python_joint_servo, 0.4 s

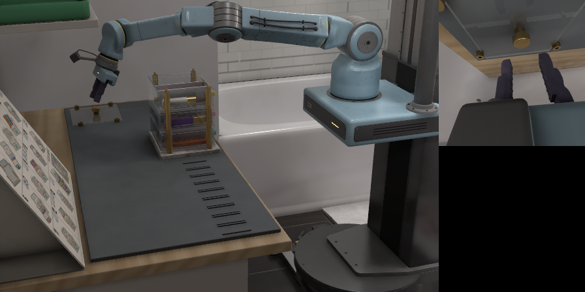R joints 0 77 -54 42 57 70 109, 832 -166 69, 45 9 -89, -16 99 2, 34. Torso joints 505. Base. Camera 968 1672 665, -25 -89 -39, -96 28 -1
arm.servo_j([-0.001, 1.343, -0.946, 0.734, 0.994, 1.219, 1.911])
arm.gripper.move(0.034)
torso.move(0.505)
base.move(0.000, 0.000, 0.000)

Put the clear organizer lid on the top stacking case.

arm.servo_j([-0.006, 1.387, -0.947, 0.736, 1.034, 1.178, 1.907])
